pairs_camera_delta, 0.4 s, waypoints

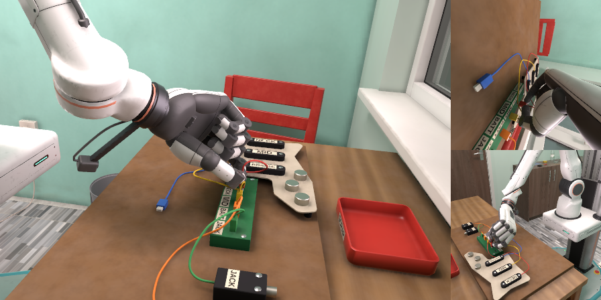R 36 48 613, 77 63 8, 14 -30 94, 0, tips 23 52 154, 26 80 157, 9 64 89, -15 61 79, -31 59 72. Base. Camera 1106, 6 -92 -40

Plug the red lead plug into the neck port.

position x=-2 y=+6 z=+3 rotation rx=+0.0 ry=-0.6 rz=-0.3 grip=+1 thumb thumb_x=+5 thumb_y=+26 thumb_z=-15 index index_x=+6 index_y=-26 index_z=-17 middle middle_x=+0 middle_y=+0 middle_z=+0 ring ring_x=+0 ring_y=+0 ring_z=+0 little little_x=+1 little_y=+0 little_z=+0 | base forward=+0 left=+0 turn_left=+0.0
